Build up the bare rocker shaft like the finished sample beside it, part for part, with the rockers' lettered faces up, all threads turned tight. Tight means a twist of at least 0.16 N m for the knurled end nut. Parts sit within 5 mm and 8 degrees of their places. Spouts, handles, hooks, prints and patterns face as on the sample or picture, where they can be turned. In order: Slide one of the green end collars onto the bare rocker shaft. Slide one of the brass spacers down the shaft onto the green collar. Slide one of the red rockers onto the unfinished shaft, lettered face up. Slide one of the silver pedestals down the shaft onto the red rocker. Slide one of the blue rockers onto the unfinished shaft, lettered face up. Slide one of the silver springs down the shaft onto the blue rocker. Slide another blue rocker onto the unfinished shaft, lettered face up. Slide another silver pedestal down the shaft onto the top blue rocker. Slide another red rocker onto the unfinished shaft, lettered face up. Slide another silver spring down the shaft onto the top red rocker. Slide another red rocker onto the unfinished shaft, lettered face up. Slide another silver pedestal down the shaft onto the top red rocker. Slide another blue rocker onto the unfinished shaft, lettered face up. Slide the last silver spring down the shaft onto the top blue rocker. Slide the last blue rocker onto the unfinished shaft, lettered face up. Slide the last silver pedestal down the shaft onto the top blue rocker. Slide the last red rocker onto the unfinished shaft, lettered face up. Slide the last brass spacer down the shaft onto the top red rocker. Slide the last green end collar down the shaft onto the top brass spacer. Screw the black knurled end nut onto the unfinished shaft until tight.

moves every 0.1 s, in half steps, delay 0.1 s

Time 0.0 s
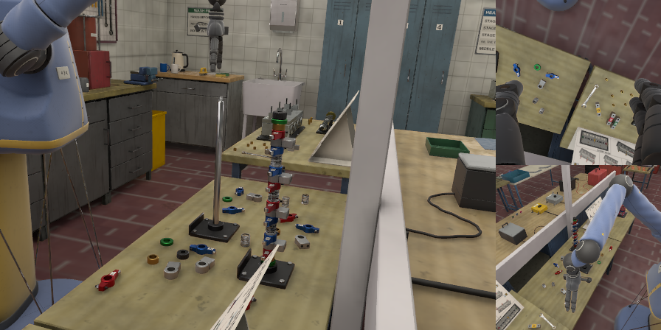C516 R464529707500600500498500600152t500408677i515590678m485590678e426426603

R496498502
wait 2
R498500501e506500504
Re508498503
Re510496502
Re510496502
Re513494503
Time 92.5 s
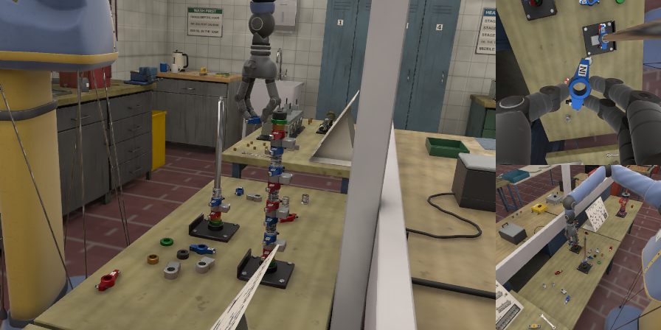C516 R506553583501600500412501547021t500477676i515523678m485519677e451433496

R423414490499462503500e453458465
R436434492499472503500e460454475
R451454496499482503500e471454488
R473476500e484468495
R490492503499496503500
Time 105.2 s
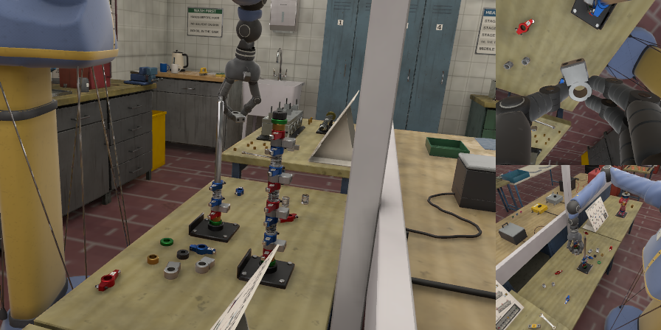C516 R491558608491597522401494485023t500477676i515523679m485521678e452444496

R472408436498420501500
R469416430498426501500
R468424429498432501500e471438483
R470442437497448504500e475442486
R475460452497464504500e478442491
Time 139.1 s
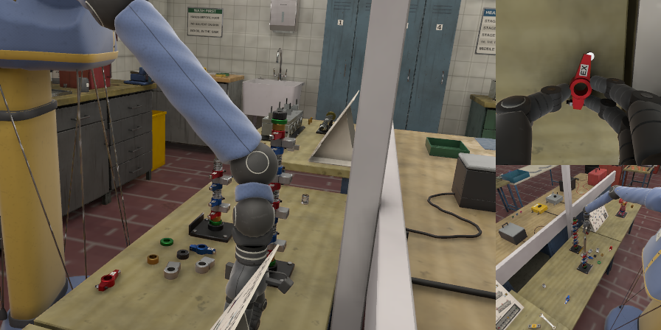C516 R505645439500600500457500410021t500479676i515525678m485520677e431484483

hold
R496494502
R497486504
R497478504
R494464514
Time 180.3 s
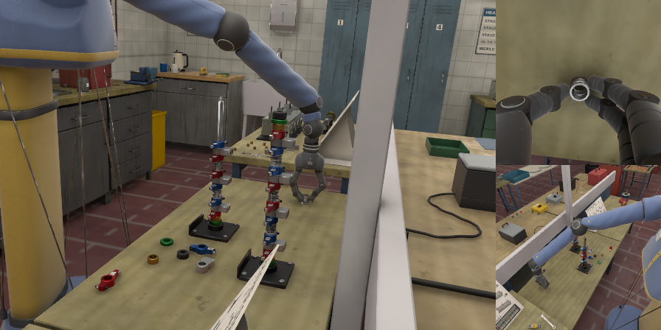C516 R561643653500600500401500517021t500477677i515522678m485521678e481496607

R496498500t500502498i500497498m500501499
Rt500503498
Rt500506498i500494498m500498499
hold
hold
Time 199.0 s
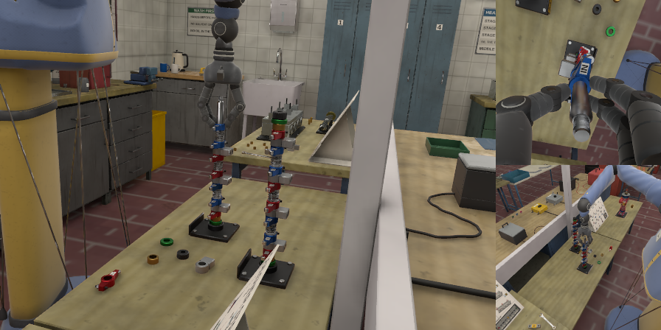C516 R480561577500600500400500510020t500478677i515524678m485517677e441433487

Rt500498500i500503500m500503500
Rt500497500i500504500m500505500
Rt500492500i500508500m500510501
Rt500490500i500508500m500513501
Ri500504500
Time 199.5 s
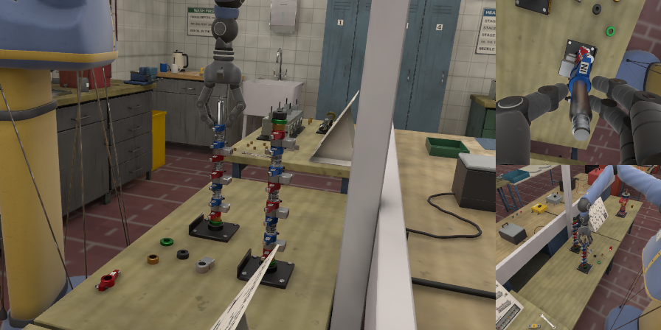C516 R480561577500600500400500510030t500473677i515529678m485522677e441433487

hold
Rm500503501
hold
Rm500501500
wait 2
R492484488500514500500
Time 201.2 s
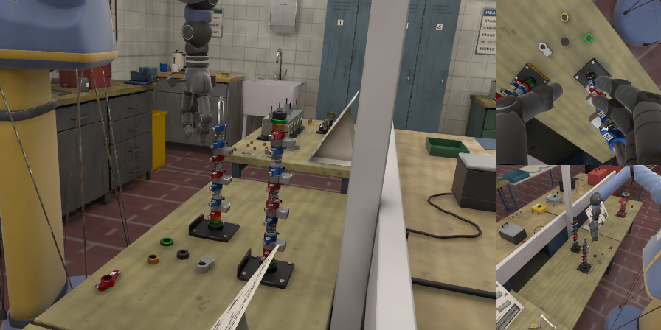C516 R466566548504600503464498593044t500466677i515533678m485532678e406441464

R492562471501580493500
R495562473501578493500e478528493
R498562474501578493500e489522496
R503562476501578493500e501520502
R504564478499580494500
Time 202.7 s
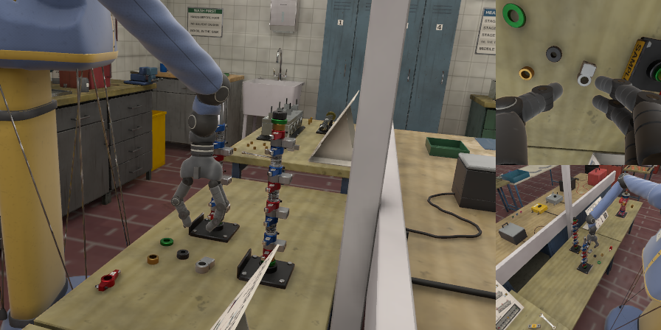C516 R473621521500599486597496475044t500466677i515533678m485532678e417464470

R512560462499552498500
R508544476499536498500e500544509
R503522489499518498500e492532502
R498504496499506498500
hold
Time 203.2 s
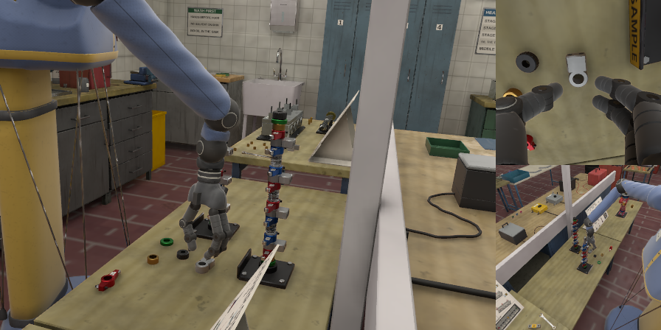C516 R476634514495599487582496443044t500466677i515533678m485532678e419474473

hold
R498518501500498500500
R498538501500496500500
R496542500
R498532501
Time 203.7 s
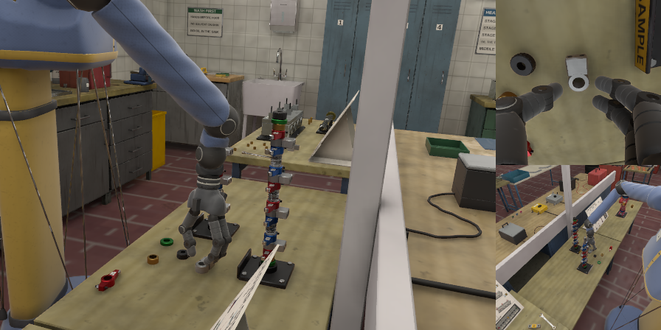C516 R476639514496599487583496444044t500466677i515533678m485532678e420477474

R496522502
R499512503
R499504503
hold
hold
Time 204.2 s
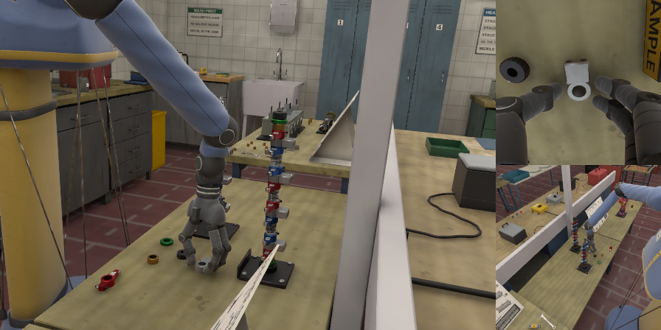C516 R476644514496599487583496444044t500466677i515533678m485532678e421480475

Rt500505500i500495500m500496500
Rt500513500i500487500m500488500
Rt500513500i500487500m500488500
Rt500513500i500487500m500488500
Rt500502499i500498499m500500499
Rt500505497i500495497m500499498
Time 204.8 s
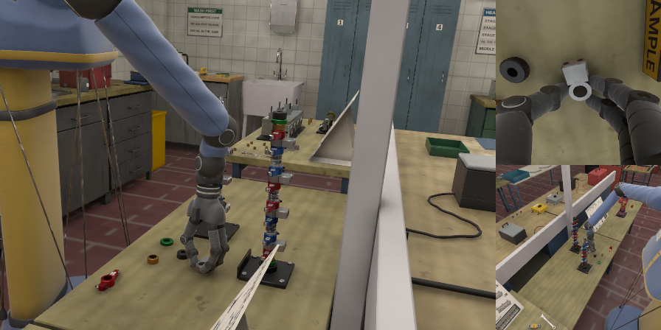C516 R476644514496599487583496444024t500476678i515524680m485522679e421480475

Rt500509495i500492496m500496497
Rt500507497i500493497m500497499
hold
hold
R498488501
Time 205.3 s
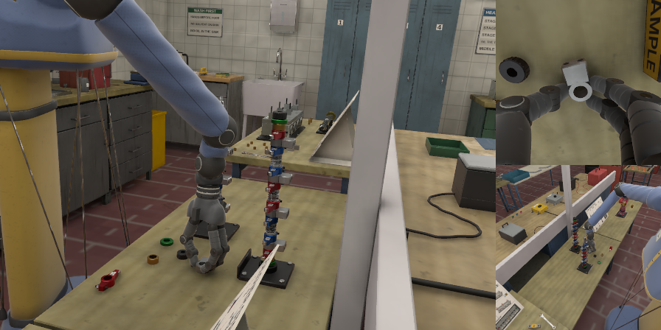C516 R475644514496599487583496444024t500477676i515524678m485522677e421480475

R498478501500498500500
R497462504500490500500e496480493
R499446507500480500500e491468487
R500426509500458500500e484458481
R497416513500436500500t500508498i500492498m500496499e474450475
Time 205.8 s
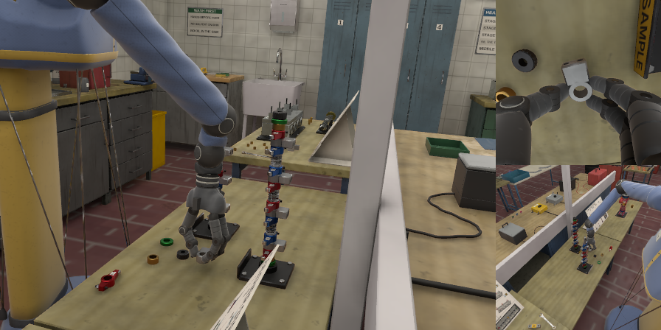C516 R476636514498599487589496454024t500477676i515524678m485522677e419476473

R497412517500422500500t500509497i500491497m500495499
R497416520500418500500
R498420526500416500500
R498426526498416501500e469460480
R498430526499416503500
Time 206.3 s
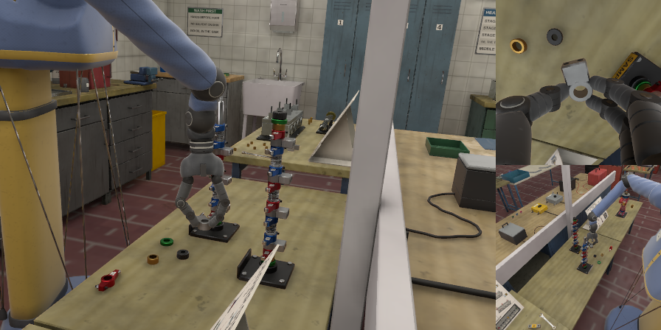C516 R475614519508599488597495525024t500477676i515524678m485522678e410464466

R499432530501414502500
R499434530501414502500
R498438528500414500500e465476484
R499440530500416500500e473472487
R498442532501416502500
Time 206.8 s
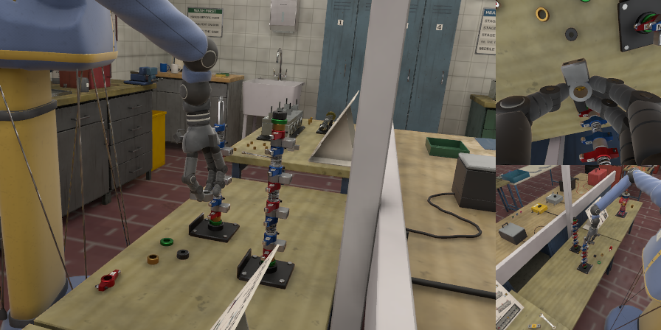C516 R475597526514599497551496586023t500477676i515524678m485522678e401456462

R500440531500414500500
R500442531500416500500
R503444532500416500500
R503444532501414502500e503480501
R504444534501414502500e511476504
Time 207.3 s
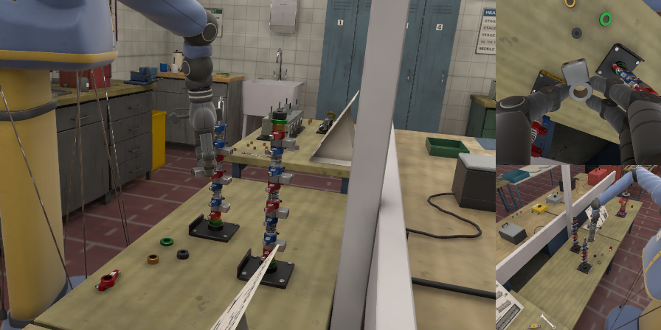C516 R476583534512599507475496597023t500477676i515524678m485522678e396451460

R504444534500416500500e517478507
R504444534500416500500e520478508
R504442534500416500500
R504440534500414500500
R503440532498414501500
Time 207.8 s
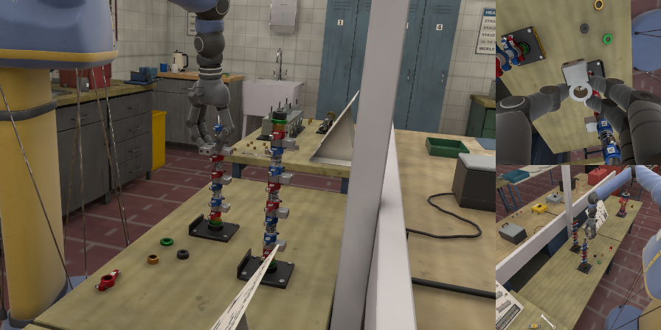C516 R477570542505599513418496557023t500477676i515524678m485522678e401444461

R503436532498414501500e542470521
R502436535501416502500e543464523
R499436538501416502500e543462523
R499434541498416501500e550460528
R497434547498416501500e551456530
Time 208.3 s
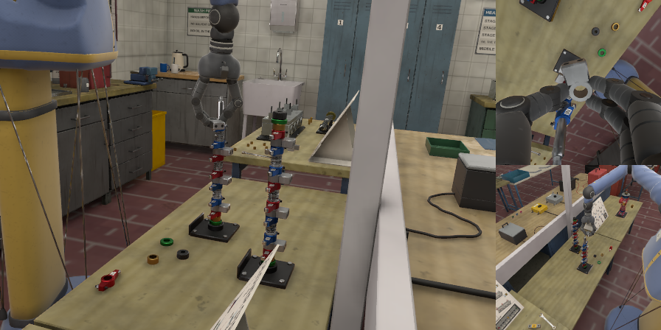C516 R478554551494599513402496482023t500477676i515524678m485522678e411436467

R495432552500416500500e552454536
R492434556501420502500
R491434558499424503500
R491450554498440501500e545446540
R493466544500460500500e532444536
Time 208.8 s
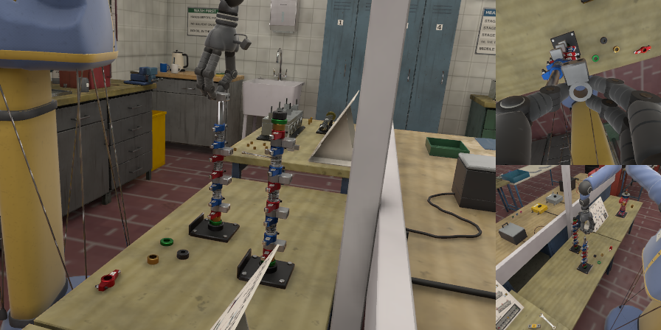C516 R476537563487599505441496420023t500477676i515524678m485522678e425423477

R493480526501478502500e514464518
hold
R498498501500500500500
hold
R500496504500502500500
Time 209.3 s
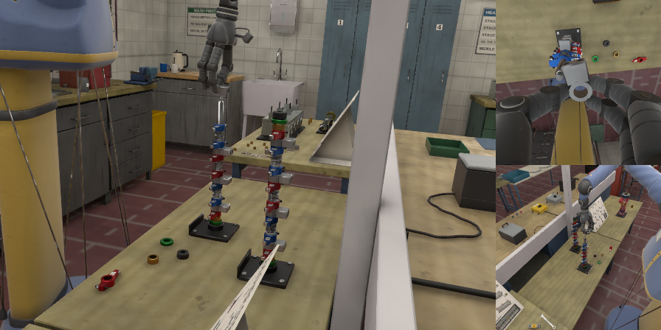C516 R476533569486599502457496410023t500477676i515524678m485522678e430415482

R505496513500506500500
R509498522500510500500
R515500530500516500500
R518502531500518500500
R513504525499514498500
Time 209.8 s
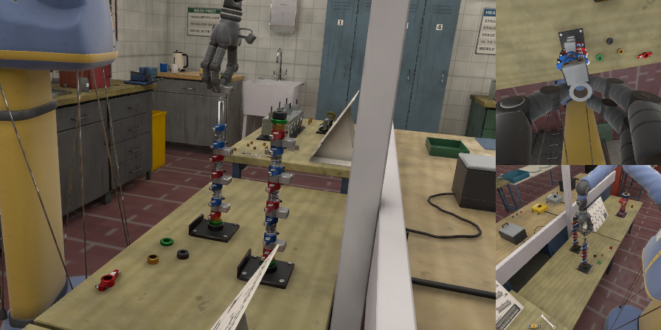C516 R478533573486599503451496413023t500477676i515524678m485522678e433415485

R507504514499508498500
R501506506
R497512504
R496518502
R497522504
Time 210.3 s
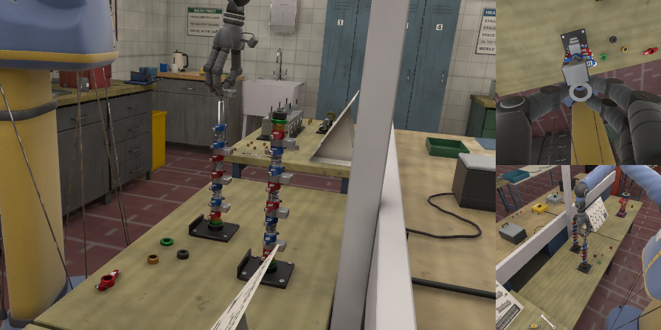C516 R480536576487599504445496417023t500477676i515524678m485522678e437416487

R499524503
R497526504e504514498
R496536502e506520499
R496546502e509526500
R498554501e509530500
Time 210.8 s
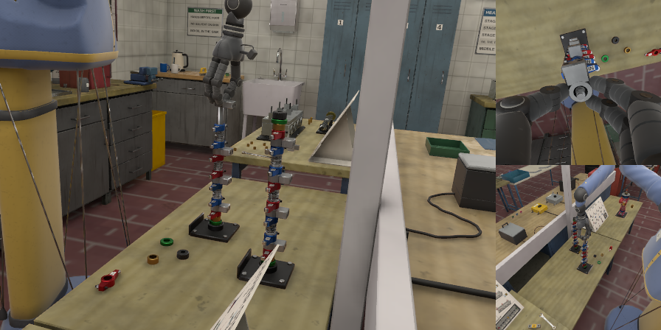C516 R480545576486599504445495417023t500477676i515524678m485522678e439420487

R498556501e509532500
R498542501e506526499
R498522501
R498506501
hold
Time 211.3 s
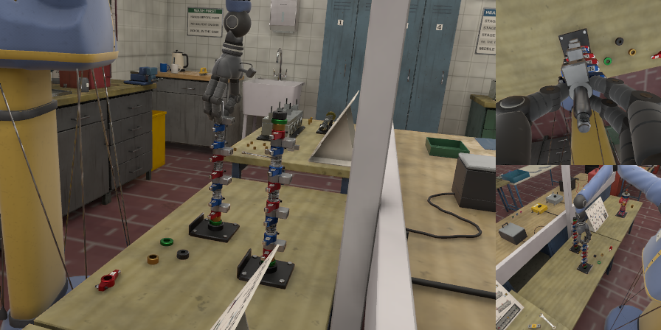C516 R480556576486599504445496416023t500477676i515524678m485522678e442426489

hold
Rt500507498i500493498m500497499
Rt500502499i500498499m500499499
Rt500499500i500501500m500501500
Rt500498500i500502500m500502500
Rt500497500i500503500m500504500
Rt500496500i500504500m500504500
Rt500490500i500508500m500510500
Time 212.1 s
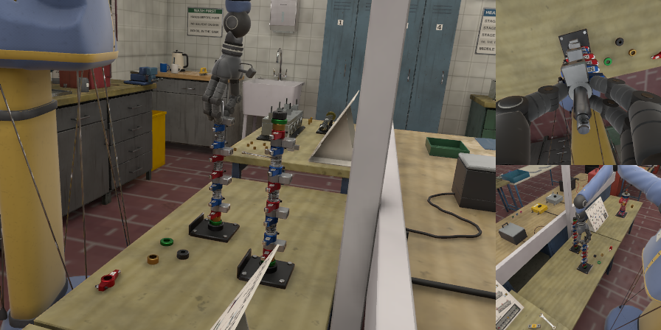C516 R480556576487599504445496416028t500474677i515526678m485524678e442426488

Rt500492500
Rm500506500
hold
hold
hold
R504480491500512500500
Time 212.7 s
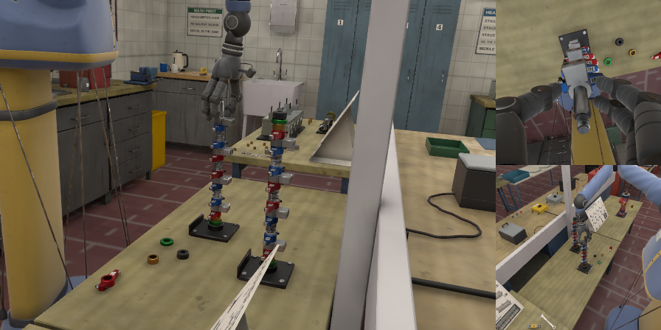C516 R480556576487599504445496416046t500465677i515534678m485534678e442426488

R511464477500528500500
R511464447499544498500
R507478422498558496500e421510437
R490506411498568496500e409524432
R475528412497574499500t500502500i500498500m500498500
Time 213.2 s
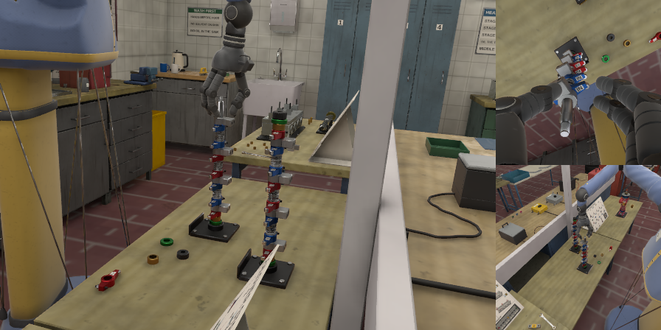C516 R483550563490599508419497442046t500465677i515534678m485534678e430426479

R464544424497576499500t500503499i500497499
R458548436496578497500t500502500i500498500
R454550445495578498500t500503500i500498500m500498500e419544456
R453552448495578498500t500499500i500501500m500501500e422536461
R453552452496578500500t500499500i500500501m500500501e427536467
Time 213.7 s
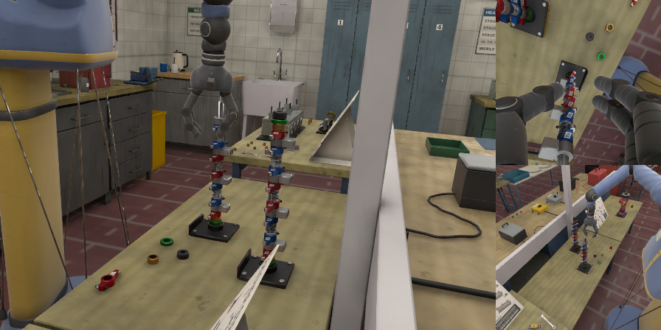C516 R473563544498599510400497509041t500468676i515531678m485531678e407438465

R451550453496578500500t500499500i500501500e429534471
R455550456496578500500e433534474
R456550457496580500500e441526481
R455550460496580500500e449524483
R455550460498578501500i500499500e447522484
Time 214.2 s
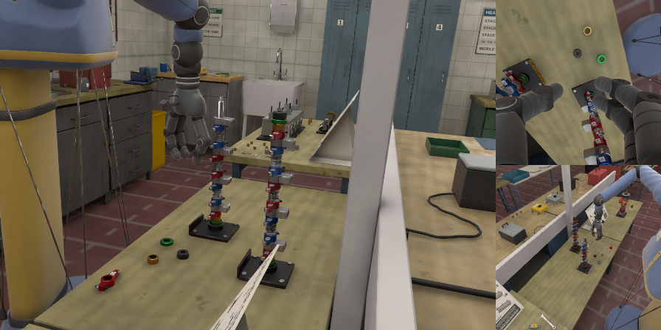C516 R462578531503600506432498573043t500467676i515532678m485532679e390446458

R455550460498578501500
R455550460496580502500
R455550460496580502500
R455552460499578503500
R455552460499578503500
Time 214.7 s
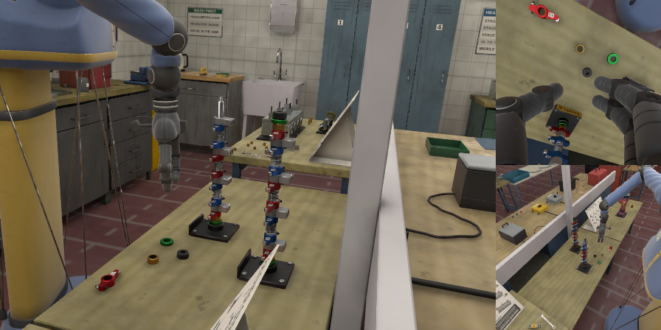C516 R452591521504600502492499600042t500467676i515531678m485532679e379451455

R455552460499578503500
R452556459499578503500
R451556457499578503500
R452558455500578500500e476506497
R452560455500578500500
